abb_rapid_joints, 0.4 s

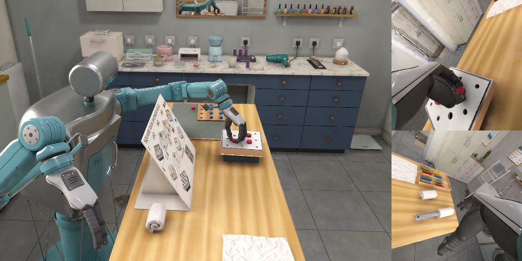R joints 145 84 -82 95 -106 105 -148, 466 -553 1072, 0 0 -100, 87 -50 0, 96, tips 15 -12 123, 21 106 124, 4 106 125. L joints 106 47 -71 89 73 -73 24, 668 240 919, 0 0 -100, -95 30 -1, 15, tips 16 -31 124, 24 -62 125, 6 -61 125. Torso joints 134. Base. Camera 836 -1047 1588, -23 87 -44, 97 26 1
T_ROB_R: MoveAbsJ [144.7,84.3,-81.7,95.3,-106.3,105.0,-148.2], vmax, fine, tool0;
T_ROB_R: g_MoveTo 96.0;
T_ROB_R: Set_thumb [15.0,-12.0,123.1];
T_ROB_R: Set_index [21.2,105.6,124.3];
T_ROB_R: Set_middle [4.0,106.3,125.3];
T_ROB_L: MoveAbsJ [105.7,47.0,-71.4,89.1,73.4,-72.9,24.2], vmax, fine, tool0;
T_ROB_L: g_MoveTo 15.2;
T_ROB_L: Set_thumb [16.3,-31.3,123.6];
T_ROB_L: Set_index [24.3,-62.3,125.1];
T_ROB_L: Set_middle [6.5,-60.8,125.0];
Set_torso [134.4];
Set_base [0.0,0.0,0.0];

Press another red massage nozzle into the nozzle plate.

T_ROB_L: MoveAbsJ [106.0,46.7,-71.5,89.5,72.5,-73.7,26.3], vmax, fine, tool0;
T_ROB_L: g_MoveTo 19.4;
T_ROB_L: Set_thumb [16.2,-29.3,123.7];
T_ROB_L: Set_index [23.2,-64.0,125.1];
T_ROB_L: Set_middle [6.3,-63.0,124.9];
